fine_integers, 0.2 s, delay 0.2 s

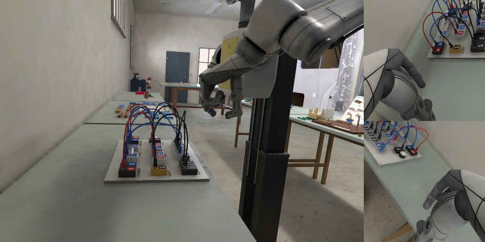R 66 -591 303, 0 0 -100, 91 42 0, 12, tips 16 31 122, 18 71 124, 7 47 80, -11 43 71. L 311 539 303, 0 0 -100, -71 71 0, 12, tips 16 -31 122, 18 -71 124, 7 -47 80, -11 -44 72. Base. Camera 488 1076 400, -15 -97 -20, -99 15 5
6577,-59145,30264,-16872,-26500,42,1197,1638,3066,12242,1811,7109,12384,656,4656,7998,-1112,4334,7116,31061,53917,30323,12047,-28993,-42,1226,1641,-3059,12194,1772,-7115,12359,698,-4695,8030,-1077,-4359,7162,0,0,0

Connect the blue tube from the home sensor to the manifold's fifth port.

7585,-56877,30465,-15799,-27375,196,1181,1685,3010,12264,1777,7164,12326,652,4667,8018,-1115,4313,7044,30888,54168,30256,12058,-28990,-33,1207,1687,-3026,12169,1781,-7105,12345,620,-4707,8026,-1080,-4290,7172,12,-17,0
